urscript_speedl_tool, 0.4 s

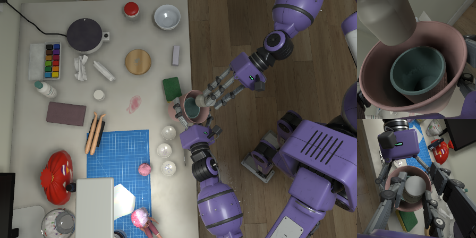R 110 906 236, -70 50 -52, -71 -56 42, 35. L 28 1019 246, -20 29 93, 72 69 -6, 106. Camera 1919, -1 98 19, 100 1 0

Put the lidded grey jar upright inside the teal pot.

speedl(in_tool([-0.022, -0.035, 0.083, 0.06, 0.04, -0.10]), a=5) # right
rq_move(253) # right
speedl(in_tool([-0.001, 0.001, 0.000, 0.01, 0.00, 0.01]), a=5) # left
rq_move(63) # left
